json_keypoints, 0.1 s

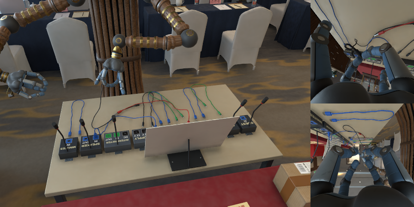R 535 -464 223, 0 87 -49, -71 34 62, 38, tips 0 -29 179, 28 0 179, 0 29 179, -29 0 179. L 515 -95 177, 39 -33 -86, -53 68 -50, 4, tips 0 11 161, 116 0 177, 0 -12 161, -122 0 175. Base. Camera 1773 -47 965, -79 15 -60, 19 98 0
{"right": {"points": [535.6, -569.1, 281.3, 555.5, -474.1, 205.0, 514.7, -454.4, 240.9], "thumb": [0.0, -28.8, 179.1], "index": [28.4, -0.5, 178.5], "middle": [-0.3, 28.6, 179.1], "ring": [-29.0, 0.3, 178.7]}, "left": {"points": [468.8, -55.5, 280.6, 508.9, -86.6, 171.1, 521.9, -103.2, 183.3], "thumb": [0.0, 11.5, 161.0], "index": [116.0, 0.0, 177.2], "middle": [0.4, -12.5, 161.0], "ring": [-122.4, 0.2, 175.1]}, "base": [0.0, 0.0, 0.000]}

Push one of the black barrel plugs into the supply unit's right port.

{"right": {"points": [535.7, -569.2, 281.1, 555.5, -474.2, 204.9, 514.8, -454.5, 240.7], "thumb": [0.0, -28.7, 179.5], "index": [28.0, -0.7, 178.5], "middle": [-0.5, 28.3, 178.7], "ring": [-28.3, 0.3, 178.7]}, "left": {"points": [476.4, -49.0, 281.2, 510.7, -87.7, 172.5, 523.4, -99.4, 182.5], "thumb": [0.0, -3.4, 148.7], "index": [115.9, 0.0, 177.3], "middle": [0.2, 11.1, 140.7], "ring": [-129.3, 0.2, 170.5]}}
